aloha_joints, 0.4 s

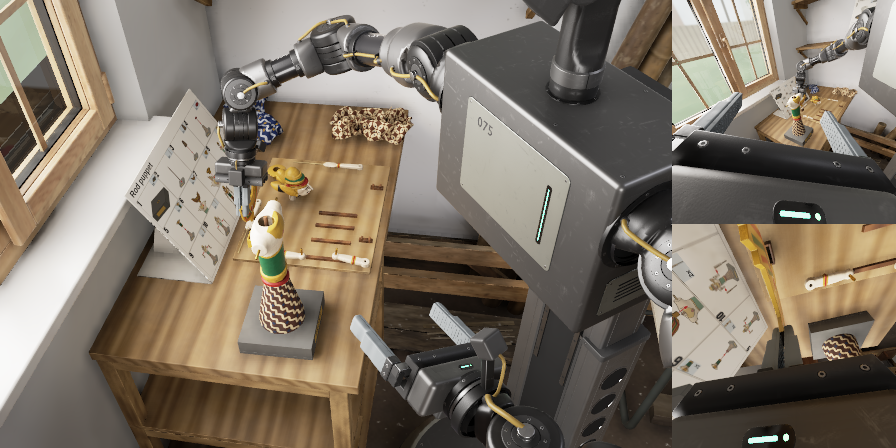R joints -3 71 -9 78 -65 2 23, 367 -607 886, 21 26 -94, -80 60 -1, 4. L joints 35 53 -14 139 -44 20 -116, 379 128 1305, 7 -100 -7, -92 -3 -39, 110. Torso joints 872. Base. Camera 641 552 1941, -29 -66 -69, -90 44 -5
[0.604, 0.918, -0.250, 2.432, -0.770, 0.346, -2.028, 1.00, -0.059, 1.241, -0.164, 1.365, -1.135, 0.030, 0.393, 0.03, 0.872, 0.000, 0.000, 0.000]

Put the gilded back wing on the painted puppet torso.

[0.605, 0.918, -0.250, 2.432, -0.770, 0.345, -2.028, 1.00, -0.064, 1.315, -0.066, 1.719, -1.234, -0.029, 0.736, 0.00, 0.872, 0.000, 0.000, 0.000]
